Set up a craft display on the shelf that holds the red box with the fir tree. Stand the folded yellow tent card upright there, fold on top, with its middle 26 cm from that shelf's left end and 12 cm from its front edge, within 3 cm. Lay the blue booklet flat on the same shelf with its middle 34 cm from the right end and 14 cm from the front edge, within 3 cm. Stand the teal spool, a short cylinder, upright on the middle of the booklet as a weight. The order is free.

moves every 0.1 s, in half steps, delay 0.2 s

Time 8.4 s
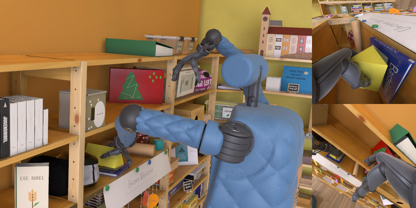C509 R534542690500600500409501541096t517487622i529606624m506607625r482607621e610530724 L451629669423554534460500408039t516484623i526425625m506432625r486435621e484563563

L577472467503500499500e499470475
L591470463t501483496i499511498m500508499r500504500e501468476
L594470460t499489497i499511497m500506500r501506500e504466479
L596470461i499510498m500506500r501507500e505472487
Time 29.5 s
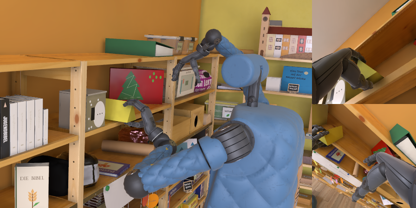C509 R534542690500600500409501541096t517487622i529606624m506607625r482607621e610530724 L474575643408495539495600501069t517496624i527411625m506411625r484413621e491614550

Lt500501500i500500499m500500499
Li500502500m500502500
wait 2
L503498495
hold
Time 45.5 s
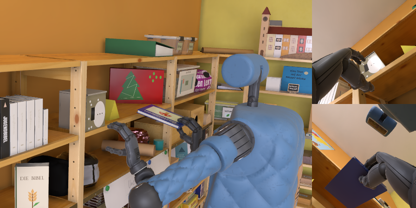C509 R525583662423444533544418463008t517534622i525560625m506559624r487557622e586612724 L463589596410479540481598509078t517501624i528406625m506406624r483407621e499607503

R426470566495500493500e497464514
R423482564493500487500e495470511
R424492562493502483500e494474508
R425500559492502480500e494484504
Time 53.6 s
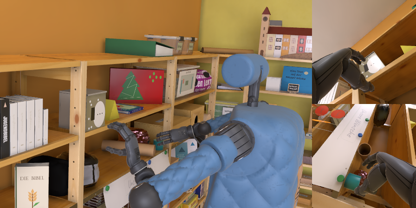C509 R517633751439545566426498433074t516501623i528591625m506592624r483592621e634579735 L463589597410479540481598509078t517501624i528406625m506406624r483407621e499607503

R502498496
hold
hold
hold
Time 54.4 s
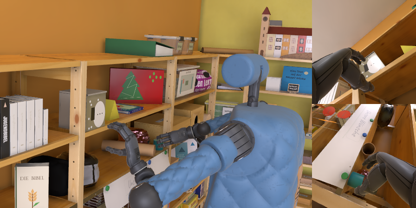C509 R517634752440545566426500433074t516501623i528591625m506592624r483592621e634579735 L463589597410479539481598509078t517501624i528406625m506406624r483407621e499607503

R501498498
R501498498
R497498501
R492502507
R484506519t501502500r500496500
R475510528t501506500i500498500m500498500
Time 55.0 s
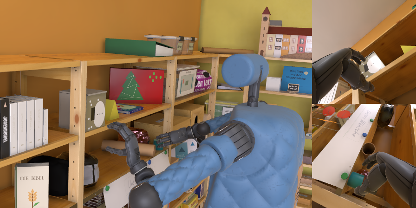C509 R517634752440545566426500433074t516501623i528591625m506592624r483592621e632579735 L463589597410479539481598509078t517501624i528406625m506406624r483407621e499607503

R470510532t500503500i500499500r500499500
R471510530t500504500i500499500r500499500
R478506525t500509500i500495500m500496500
R488500514t500502500i500501500m500499500
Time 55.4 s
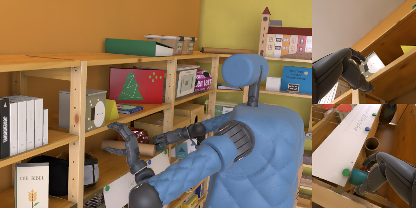C509 R511637759440546566426500433069t517505623i528590625m506590624r484589621e626582736 L463589597410479540481598509078t517501624i528406625m506406624r483407621e499607503

R495498506t500498500i500498500m500499500
hold
Rt500497500i500499500
Rt500504500i500499500m500497500r500498500
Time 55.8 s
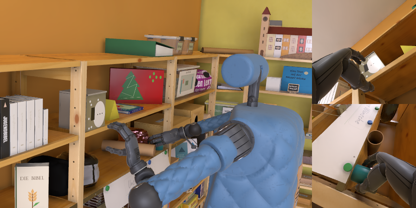C509 R508638762440546566426500433065t517507623i527589625m506589624r484589621e623583737 L463589597410479540481598509078t517501624i528406625m506406624r483407621e499607503

Rt500506500i500496500m500495500r500496500
Rr500496500
Rt500505500i500496500m500495500r500496500
Rt500504500i500496500m500495500r500495500
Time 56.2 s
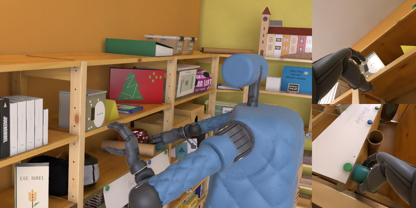C509 R508638762440545566426500433058t517511623i527585625m506585624r484585621e623583737 L463589597410479539481598509078t517501624i528406625m506406624r483407621e499607503

Rt500504500i500495500m500495500r500495500
Rt500504500m500495500r500495500
Rt500501500i500500499m500500501r500495500
Rt500507500i500498500m500499500
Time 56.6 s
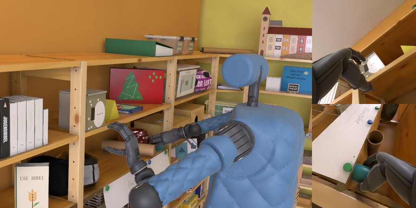C509 R508638762440545566426500433051t517513624i527582625m506580624r484580621e623583737 L463589597410479539481598509078t517501624i528406625m506406624r483407621e499607503

Rt501513498i500495499m500498499
Rt501516498i499492500m500496499
R502494496i499491499
R502490496t501515498i499489499m500493499r500498500
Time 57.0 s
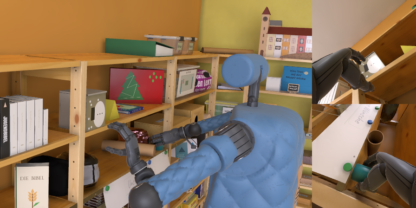C509 R508638762440545566426500433049t517516623i527582625m506581625r485577621e623583737 L463589597410479539481598509078t517501624i528406625m506406624r483407621e499607503

R501482498
R503480499
R504482497
R502488496
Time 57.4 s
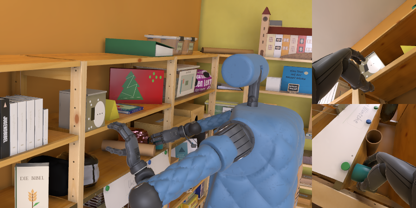C509 R508635763440545566426500433049t516515623i527581624m506580625r485575621e623581737 L463589597410479539481598509078t517501624i528406625m506406624r483407621e499607503

R502492496
hold
hold
hold
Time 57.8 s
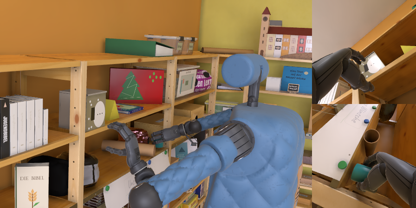C509 R508634762440545566426500433049t516515623i527581624m506580625r485575621e624580737 L463589597410479540481598509078t517501624i528406625m506406624r483407621e499607503

R507488486
R513478471
R523462451503502504500
R530452437
R534448423503500504500
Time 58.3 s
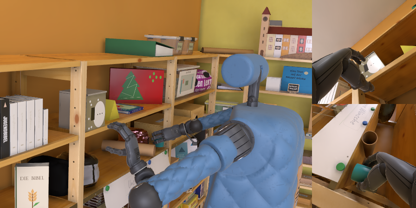C509 R509631758440545566426500433049t516515623i527581624m506580625r485575621e627577736 L463589597410479540481598509078t517501624i528406625m506406624r483407621e499607503

R536444420503500504500
R530436423501500503500
R520428429501500503500
R509420437
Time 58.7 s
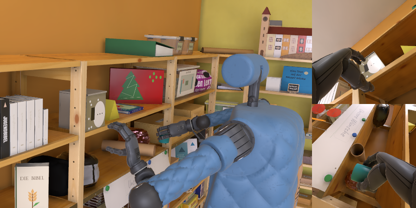C509 R517620742440542568425499434049t516515623i527581624m506580625r485575621e638576734 L463589597410479539481598509078t517501624i528406625m506406624r483407621e499607503

R502414443
R499410445
R497408445
R497408445
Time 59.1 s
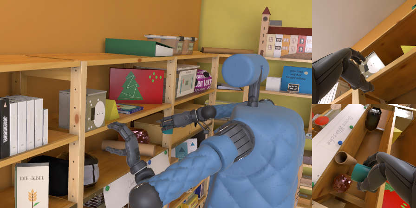C509 R518603729439542568425499434049t516515623i527581624m506580625r485575621e638575734 L463589597410479539481598509078t517501624i528406625m506406624r483407621e499607503

R496408446501502498500t503515498
R490410448e451450509
R481416450500500500500
R460428459
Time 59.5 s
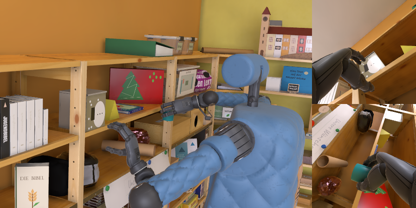C509 R517583718440542568425500434049t517515623i527581624m506580625r485575621e630567736 L463589597410479539481598509078t517501624i528406625m506406624r483407621e499607503

R439444467498498499500
R420454473
R411462477
R406472482501500498500
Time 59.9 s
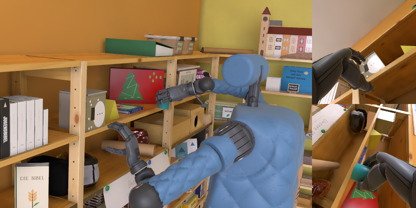C509 R506569710440543568425500434049t518515623i527581624m506579625r485575621e613554735 L463589597410479539481598509078t517501624i528406625m506406624r483407621e499607503

R406482486
R403496491498498499500e416476475
R403506498t500516498e417486474
R403512500e418496472
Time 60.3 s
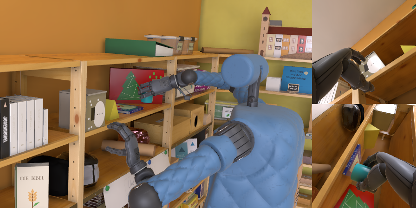C509 R485565706441544568425501434049t518515623i527581624m506579625r485575621e593546730 L463589597410479539481598509078t517501624i528406625m506406624r483407621e499607503

R406514499499498502500e421502469
R423516501
R443516502499500502500
R467514503
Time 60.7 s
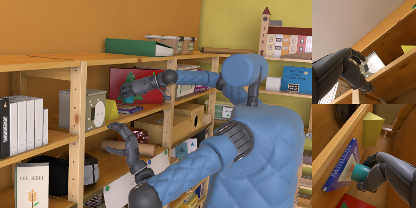C509 R463567706441545566426500433048t516515624i527581624m506579625r485575621e577546724 L463589597410479539481598509078t517501624i528406625m506406624r483407621e499607503

R487514504
R500512504
R501508503t502513499i499492500m500495499
R502504501t501505500i500497500m500498500
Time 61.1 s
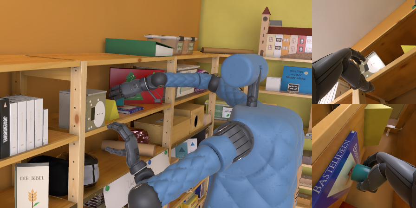C509 R456571707441545567425500433048t516515624i527581624m506579625r485575621e573548723 L463589596410479539481598509078t517501624i528406625m506406624r483407621e499607503

R503502499t500499500i500501500m500501500
Ri500501500r500502500
Rt500499500i500502500m500502500r500503500
Rt500498500i500502500m500502500r500504500
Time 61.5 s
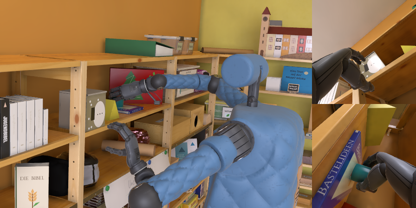C509 R456572707440545566425500433051t516513624i527582625m506580625r485575621e573549723 L463589596410479539481598509078t517501624i528406625m506406624r483407621e499607503

Rt500494500i500505500m500505500r499506500
Rt500489500i501510500m500510500r499514500
Rt500485500i501514500m500514500r498517500
Rm500512500r499515499
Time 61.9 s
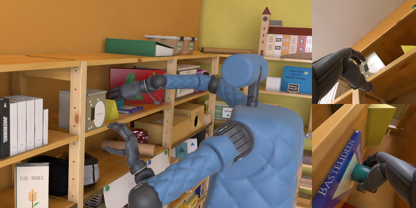C509 R456572707440545566425500433058t516510624i527586625m506584625r484580622e573549723 L463589596410479539481598509078t517501624i528406625m506406624r483407621e499607503

R504498500i500504500
hold
Rt501499500r500501500
R504498500
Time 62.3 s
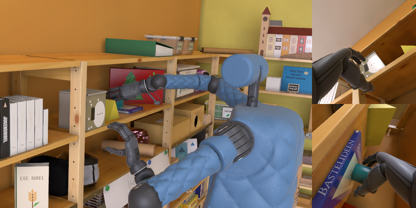C509 R456573707440545566425500433084t516496624i528597625m506597625r483597621e573549723 L463589596410479539481598509078t517501624i528406625m506406624r483407621e499607503

hold
R506496496
R512494490
R521490481
R532486469
R540484457
